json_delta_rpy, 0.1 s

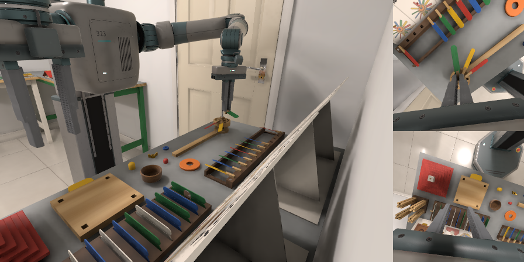R 443 -420 213, 0 0 -100, 0 100 0, 50. L 513 196 113, 0 0 -100, -64 -77 0, 7. Base. Camera 809 -586 356, -45 81 -39, 87 49 2

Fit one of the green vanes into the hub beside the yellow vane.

{"left": {"grip": 0.00}}
